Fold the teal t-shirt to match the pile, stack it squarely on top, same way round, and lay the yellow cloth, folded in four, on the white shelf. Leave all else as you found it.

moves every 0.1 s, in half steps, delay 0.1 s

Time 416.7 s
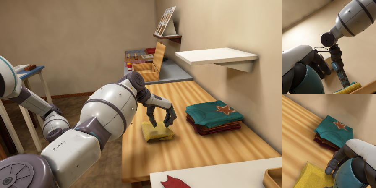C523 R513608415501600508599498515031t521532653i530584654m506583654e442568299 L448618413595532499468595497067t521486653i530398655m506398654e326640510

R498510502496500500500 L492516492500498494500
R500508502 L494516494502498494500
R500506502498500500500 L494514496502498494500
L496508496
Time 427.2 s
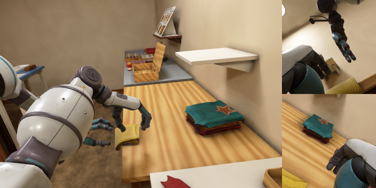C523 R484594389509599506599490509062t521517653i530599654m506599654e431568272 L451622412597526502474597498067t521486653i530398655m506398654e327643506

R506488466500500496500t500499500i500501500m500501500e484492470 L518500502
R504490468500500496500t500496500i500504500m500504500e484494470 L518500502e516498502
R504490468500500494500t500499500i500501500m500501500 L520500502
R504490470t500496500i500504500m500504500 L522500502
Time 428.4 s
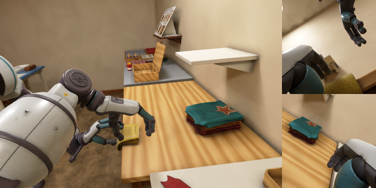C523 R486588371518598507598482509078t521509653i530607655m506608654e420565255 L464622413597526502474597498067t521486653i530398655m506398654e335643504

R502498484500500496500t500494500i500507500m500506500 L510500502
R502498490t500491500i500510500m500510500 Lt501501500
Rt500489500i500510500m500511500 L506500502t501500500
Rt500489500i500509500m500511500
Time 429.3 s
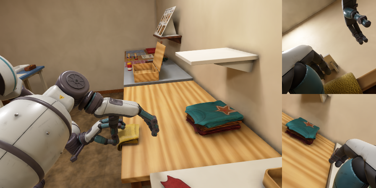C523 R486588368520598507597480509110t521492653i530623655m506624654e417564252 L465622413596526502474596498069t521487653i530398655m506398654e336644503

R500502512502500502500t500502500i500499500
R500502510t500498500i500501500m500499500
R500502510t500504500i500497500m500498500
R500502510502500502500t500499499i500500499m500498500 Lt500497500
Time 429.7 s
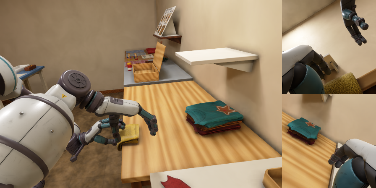C523 R486588370518598508598481509103t521497654i530620655m506621654e418565253 L465622413596527501473596498069t521487654i530398655m506398654e336644503

R500504512t500501499i500497499m500495500
R500504512502500502500t500501499i500497499
R500504512t500503500i500497500m500498500
R500502510500500502500t500501500
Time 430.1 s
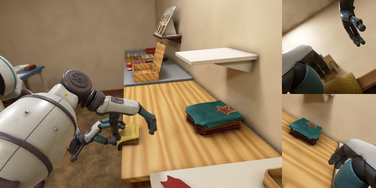C523 R486589373517598509598482509098t521498653i530617654m506617654e420565255 L465622413596527502473596498069t521487654i530398655m506398654e336644503

R500502510500500502500t500502500i500497500m500497500
R500502510502500502500t500503500i500496500m500499500
R498504512502500502500t500512501i500491501m500496500 Lt501497499
R498504512502500502500t500501500i500497500m500498500
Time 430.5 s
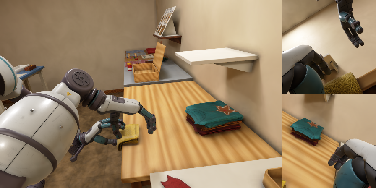C523 R486589375516598510598483509092t521501653i530613654m506615654e421566257 L465622413596527501473596498068t521487654i530398655m506398654e336644503

R500504512t500502500i500498500m500495500
R500504510502500502500t500501500i500498500m500499500 Lt500497500
R498504510t501509500i500494500m500497500
R498504510502500502500t500500499i500501500
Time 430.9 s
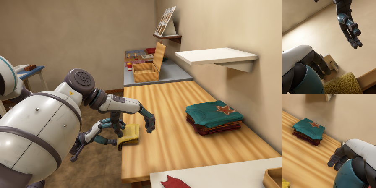C523 R485590377515598511598484508084t521506654i530609655m506611654e422567259 L465622413596527502474596498068t522487653i530398655m506398654e336644503

R498504510t500501499i501500500m500496500e504496504 Lt500496501
R500504510500500502500t500501500i500499500
R500504512500500502500t500501500i500499500m500499500
R500504512502500502500m500499500
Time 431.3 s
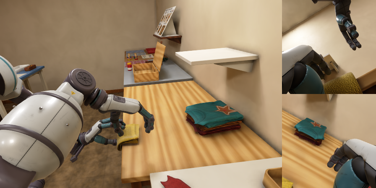C523 R485590379513598512599486508078t522509653i530607655m506608654e423567260 L465622413596526502474596498068t521487653i530398655m506398654e336643503

R500504510502500502500t500501500i500499500m500499500
R500504508502500502500i500499500
R498504510502500502500t500507500i500496500m500498500
R498504510t500501500i500498500m500497500
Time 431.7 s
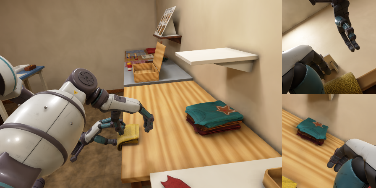C523 R485591382512598513599487508075t522511653i530605655m506607655e424567262 L465622413596527501473596498068t521486654i530398655m506398654e336643503

R500504510502498502500t500504500i500497500m500498500
R500506510t500501500m500498500
R498506510502500502500t499500500i500499500m499500500 Lt500496500
R498506512t500504500i500497500m500498500
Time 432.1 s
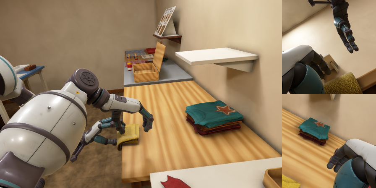C523 R484592384510598514599488509068t522515653i530602655m506605655e425568263 L465622413596527501473596498068t521486654i530398655m506398654e336643503

R500504510502500502500t499500500i500499500m500498500
R498504510t500502500i500499500m500499500
R498504510502500502500i500499500m500499500 Lt500497499
R498506510502500504500t500502500i500498500m500496500
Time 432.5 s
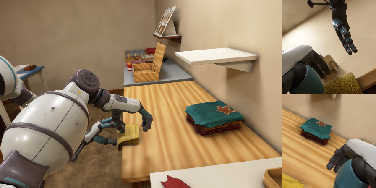C523 R484593386509598515599490508065t521516653i530601655m506603655e426569265 L465622413596527501473596498068t521486653i530398655m506398654e336643503

R500506510t500505500i500496500m500498500
R500506510t500501500i500499500
R498506510502500502500i500499500m500497500
R498506510t500501500i500499500m500499500 Lt500497501
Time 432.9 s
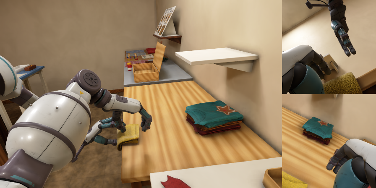C523 R483594389507598516599491508060t521519653i530598655m506601655e427570267 L465622413596527502474596498068t521486653i530398655m506398654e336644503

R498506508502500502500t500507499i500495499m500498499
R498506508t500501500i500498500m500498500
R500506510502500502500t500502500i500498500m500498500e504496504
R500506510502500504500t500507500i500495500m500496500e504496504
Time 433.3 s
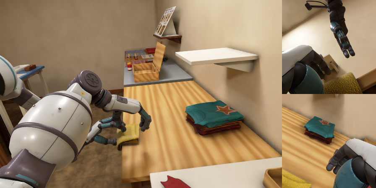C523 R483595391506598518599492508054t521523653i530595654m506598654e427571268 L465622413596527501474596498068t521486653i530398655m506398654e336643503

R498506508t500502500i500497500m500498500
R498506508502500502500i500499500m500499500
R498506510m500497500
R498506510502498502500i500499500m500499500
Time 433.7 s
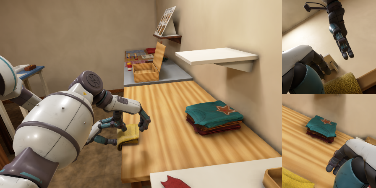C523 R482597393504598519600495508048t521525653i530592654m506595654e428571269 L465622413596527501473596498068t521486653i530398655m506398654e336644503

R498508510t500502500i500497500m500497500
R498508508500500502500t500501500i500499500m500499500
R498508508t501507499i500496499m500498499 Lt501498500
R498506508502500502500t500501500i500499500m500499500
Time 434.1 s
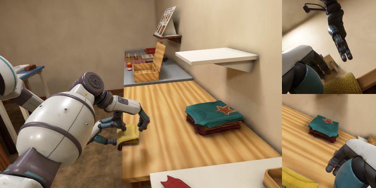C523 R482598395502598520600496509046t521525653i530590654m506593654e429573271 L465622413596527501473596498067t521486653i530398655m506398654e336644503

R498506508t500501500
R498508508t500507499i500495500m500497500
R498508508t500501500i500498500m500498500 Lt500498500
R496508508502500502500t500499500i500501500m500499500
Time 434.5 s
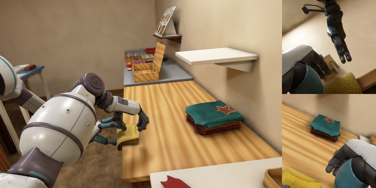C523 R481599396502598521600497509043t522527653i529589654m506592654e429574272 L465622413596527502473596498068t522486653i530398655m506398654e336643503

R496508508t500506499i500496499m500497499
R498508508t500500501i500499500m500499500
R498508508t500502501i500497501m500496501
R496508508502500502500m500497501
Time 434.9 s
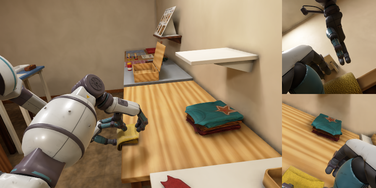C523 R480601398501598521600497509033t522533652i529585654m506588654e429575273 L465622413596527502473596498068t521486653i530398655m506398654e336644503

R496508506t500499500i500501500m500499500
R496508506t500507499i500496499m500498499
R496510508500500502500t500502500i500497500m500498500
R498510506t500503500m500496500
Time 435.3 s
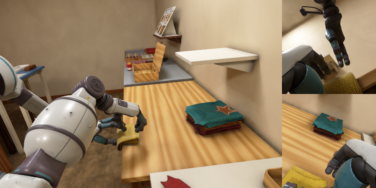C523 R479602400500597522600498509033t522532653i529584654m506586654e430576274 L465622413596527501473596498068t521486653i530398655m506398654e336644503

R498510506502500502500i501500500m500501500
R498510506t500508499i500495499m500498500
R498510504502500502500t500501500i500497500m500498500
R498510504t500501500m500496500
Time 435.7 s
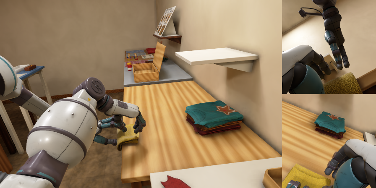C523 R479605401499597523600499509026t522536653i530581654m506584654e430578275 L465622413596527501473596498068t521486653i530398655m506398654e336644503

R498510504t500499500i500499500m500496500
R498512506t500503500i500497500m500496500e500500500
R500512504502500502500m500496500
R500510504t500503499i500497499m500499499
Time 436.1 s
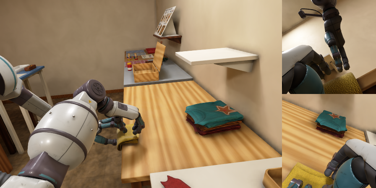C523 R478607402498597524600500509020t522538653i530578654m506579654e429579275 L465622413596527501473596498068t521486653i530398655m506398654e336643503

R500512502500500500500t500499500i500499500m500499500
R500512502t500501500i500498500
R500512502t500508499i500494499m500497500
R500510502t500498500i500501500m500500501
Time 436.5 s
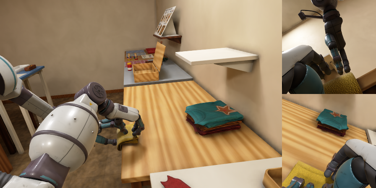C523 R478609403497597524600500509016t522540653i530575654m506577654e429580275 L465622413596527502473596498068t521486653i530398655m506398654e336643503

R500510502t500499500i500501500m499500500
R500510502t500496501i500504501m500500501
Rm500499500
R500502500
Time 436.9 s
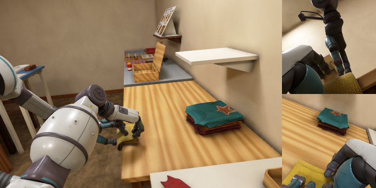C523 R478611403497597524600500509015t522541652i530575654m506577654e429581275 L465622413596527501473596498068t521486653i530398655m506398654e336643503

hold
hold
R500502500
R500510502
R500514502
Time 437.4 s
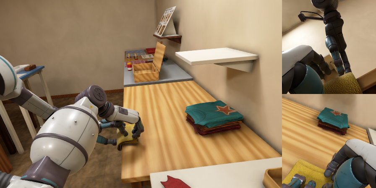C523 R478612403498597524600500509015t522540653i530576655m506576655e429581275 L465622413596527501474596498068t521486653i530398655m506398654e336643503

R500516502 Lt500498500
R500514502
R500512502
hold
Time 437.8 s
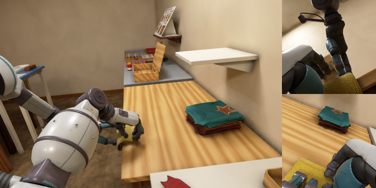C523 R478615404498597524600500509015t522540653i530576655m506575654e428583276 L465622413596527502474596498068t521486653i530398655m506398654e336643503

R500502500
R500502500t500501500m500501500
hold
Rm500502501
R500504500
Rt499500500
hold
Rm499501501
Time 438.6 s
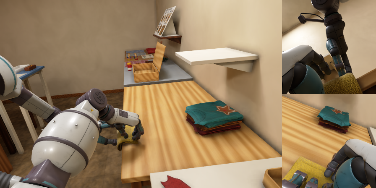C523 R478615404498597524600500509015t521541653i530576655m506575654e428583276 L465622413596526502474596498068t521486653i530398655m506398654e336643503

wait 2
R502504500 L498500500
L494500500
Rm500502501 L492502500e500498506
L490504500
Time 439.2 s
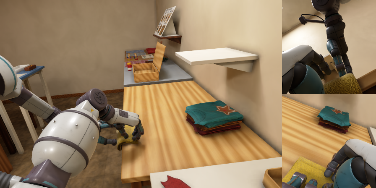C523 R478615404498597524600500509015t521540653i530576655m505575654e428583276 L464622413597526502474597498067t521485653i530398655m506398654e335643503

L492504498
Rm500503501 L492506498t500501500
Rt500500501 L494508498
Rm501503501 L496508500
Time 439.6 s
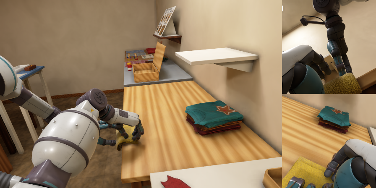C523 R478615404498597524600500509015t521540653i530576655m506575654e428584276 L462623413597526502474597498067t522485653i530398655m506398654e334643504

L498510500t500501500
L500512500
L500510500
Rt500499499 L500508500
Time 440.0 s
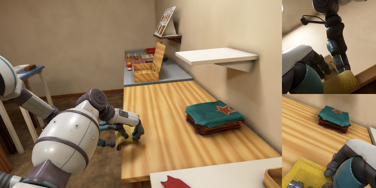C523 R478615404498597524600500509015t521541654i530576655m506576654e428584276 L462625413597526502474597498067t521486653i530398655m506398654e333644504

Rm499502501
hold
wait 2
Rt501499500 L502502500
L506502502
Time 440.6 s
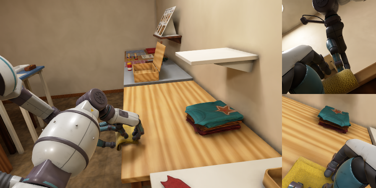C523 R478615404498597524600500509015t521540653i530576655m506576654e428584276 L462626413597526502474597498067t521486653i530398655m506398654e333644504

L510500504
L512500504
L510502504
L510502504
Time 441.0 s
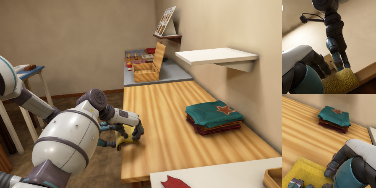C523 R478615404498597524600500509016t522540653i530576655m506576654e428584276 L463626413597526502474597498067t521486653i530398655m506398654e334644504

Rt500500501 L510502504
L510500504498500500500
L506500504
L504500502
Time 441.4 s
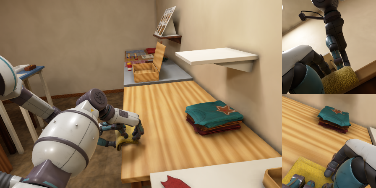C523 R478615404498597524600500509015t522540653i530576655m506576654e428584276 L465626414597526501474597497067t521486653i530398655m506398654e335644504

Rt499500500m500503501 L502498502
L500496500
L500492500
L500490500
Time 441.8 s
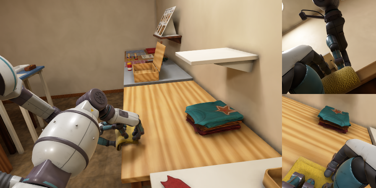C523 R478615404498597524600500509015t521540654i530576655m506576654e428584276 L466626414597526501474597497067t521486653i530398655m506398654e335643504

L500490500
L498490500e504494508
L498490500
Rt500500499 L498490500
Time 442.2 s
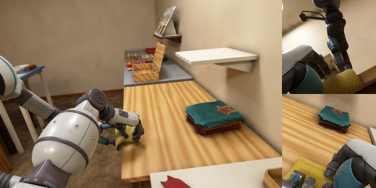C523 R478615404498597524600500509015t521540654i530576655m506576654e428584276 L465623414597526501474597497067t521486653i530398655m506398654e336643504

L498490500
Rm500502501 L498490500
Rt500499500 L500490500
L500490500
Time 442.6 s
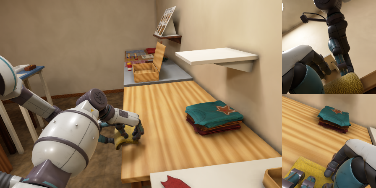C523 R478615404498597524600500509015t521540653i530576655m506576654e428584276 L465621414597526501474597497068t521486653i530398655m506398654e336642505

L500490500
L498492500
L498492500
L500494500
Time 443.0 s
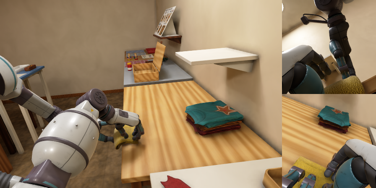C523 R478615404498597524600500509015t521540653i530576655m506576654e428584276 L465619414597526501474597497068t521486653i530398655m506398654e336642505

Rt500500501 L500494500
L500494500
Rm499502501 L500496500
hold
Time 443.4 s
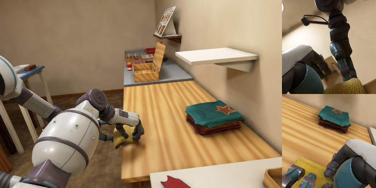C523 R478615404498597524600500509015t521540653i530576655m506576654e428584276 L464618414597526501474597497068t521486653i530398655m506398654e336642505

hold
Lt500499500
L500502500t500495500i500503500m500502500
Rm500502501 L500504500t500498500i500501500m500501500
L500506500t500496500i500505500m500505500
L498506500t500496500i500505500m500505500
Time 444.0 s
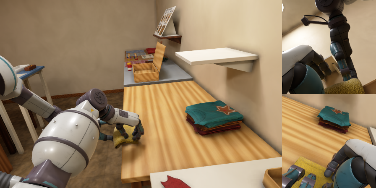C523 R478615404498597524600500509015t521540654i530576655m505576654e428584276 L464618414597526501474597497064t522483653i530400655m506399654e336642505

Li500505500m500505500
Rt500499499m500502501 L500504500t500496500i500505500m500505500
L500504500t500496500i500505500m500505500
L500504498i500505500m500505500
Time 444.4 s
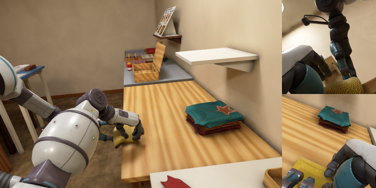C523 R478615404498597524600500509015t521540653i530576655m505576654e428584276 L464619414597526501474597497054t522480653i530405655m506405654e336642505

Rm501501501 L498504500t500495500i500505500m500505500
Rt500499500i500499500 L498504500i500505500m500505500
Rt500503499i500497499m500499499 L500504500t500495500i500505500m500505500
Rt501507499i500495499m500498499 L500504500t499496500i500505500m500505500
